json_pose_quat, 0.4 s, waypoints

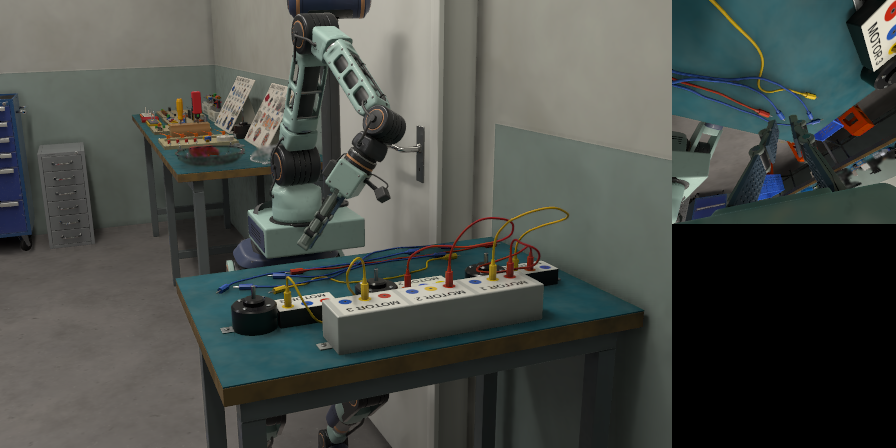R 434 -85 912, -17 -54 -83, 84 -51 16, 22. Base. Camera 1827 -480 1333, -92 30 -26, 32 95 -2
{"arm": {"position": [0.434, -0.085, 0.912], "rotation": [0.208, 0.844, 0.448, -0.210], "gripper": 0.022}, "base": [0.000, 0.000, 0.000]}

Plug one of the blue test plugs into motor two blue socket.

{"arm": {"position": [0.411, -0.097, 0.893], "rotation": [0.223, 0.811, 0.471, -0.266]}}
